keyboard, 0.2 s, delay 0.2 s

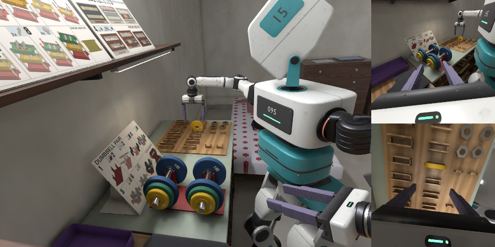R 2 549 1333, -2 100 -1, 97 2 -26, 112. L 202 410 428, -59 30 75, 78 0 62, 64. Base. Camera 695, -4 40 92, 99 10 0

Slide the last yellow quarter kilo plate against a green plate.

R> d6 f7 w26
